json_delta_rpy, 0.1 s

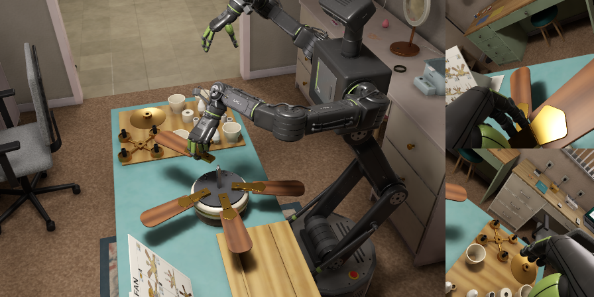R 406 -275 432, 0 0 -100, 100 0 0, 96, tips 15 -12 123, 21 106 124, 4 106 125, -13 107 122, -28 104 102. L 570 89 231, 1 -1 -100, -81 -59 0, 23, tips 15 -27 124, 23 -66 125, 2 -64 124, -9 -40 59, -20 -38 54. Base. Camera 722 1291 1220, -15 -76 -63, -98 22 -4

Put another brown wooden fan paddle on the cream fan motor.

{"left": {"position": {"x": 2.1, "y": -4.4, "z": -20.8}, "rotation": {"roll": 0.3, "pitch": -0.2, "yaw": -0.8}, "grip": 0.09}}
